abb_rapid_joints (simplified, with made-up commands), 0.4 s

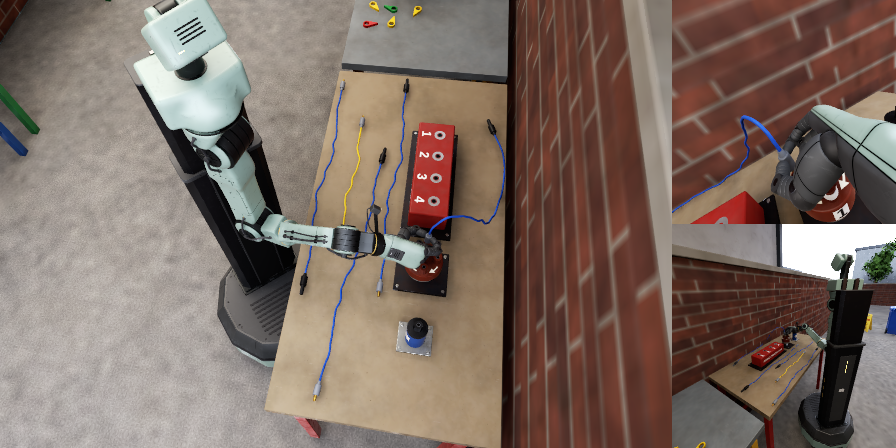R joints -32 -6 126 30 -60 41, 425 393 1024, -17 84 -51, 98 21 2, 4, tips 23 39 128, 24 71 131, 8 54 74, -14 52 65. Torso joints 677. Base. Camera 893 -125 2345, -43 21 -88, 52 85 -6
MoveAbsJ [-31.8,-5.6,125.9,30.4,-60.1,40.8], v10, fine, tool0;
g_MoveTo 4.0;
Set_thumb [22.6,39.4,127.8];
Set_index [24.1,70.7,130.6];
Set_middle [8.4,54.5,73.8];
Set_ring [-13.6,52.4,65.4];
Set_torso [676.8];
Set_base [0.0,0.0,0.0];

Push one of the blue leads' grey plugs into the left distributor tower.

MoveAbsJ [-32.5,-6.4,124.3,30.2,-58.0,41.6], v40, fine, tool0;
g_MoveTo 0.0;
Set_thumb [24.7,52.2,122.5];
Set_index [27.1,55.8,122.5];
Set_middle [8.3,54.2,74.1];
Set_ring [-13.6,52.4,66.4];
